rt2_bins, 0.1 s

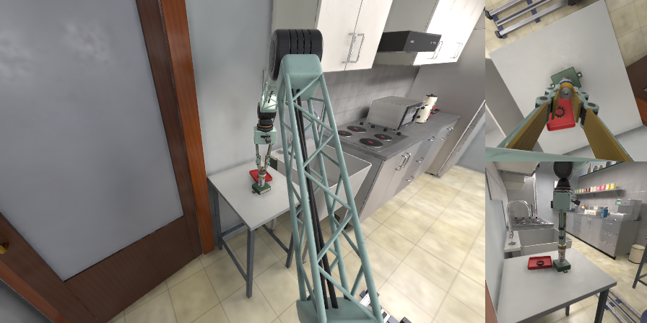R 804 -462 183, 0 0 -100, 51 86 0, 27. Camera 56 161 780, 73 -47 -51, -54 -84 0

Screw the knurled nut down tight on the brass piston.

0 128 128 128 128 128 96 225
